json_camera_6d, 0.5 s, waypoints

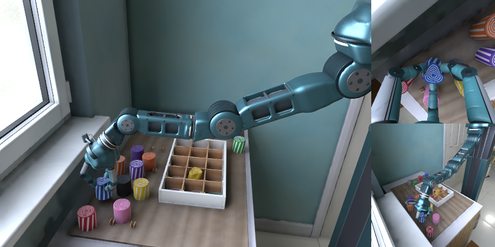R -260 185 964, -16 81 56, 94 -4 33, 34, tips 0 -25 152, 22 13 151, -23 13 152. Base. Camera 707, 3 -89 -46
{"arm": {"position": [-0.260, 0.185, 0.964], "rotation": [-0.294, -0.578, 0.761, 0.943, -0.043, 0.331], "gripper": 0.034, "thumb": [0.000, -0.025, 0.152], "index": [0.022, 0.013, 0.151], "middle": [-0.023, 0.013, 0.152]}, "base": [0.000, 0.000, 0.000]}

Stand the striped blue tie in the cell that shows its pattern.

{"arm": {"position": [-0.258, 0.156, 0.949], "rotation": [-0.294, -0.577, 0.762, 0.943, -0.045, 0.330], "gripper": 0.030, "thumb": [0.000, -0.023, 0.152], "index": [0.020, 0.012, 0.151], "middle": [-0.020, 0.011, 0.151]}, "base": [0.000, 0.000, 0.001]}
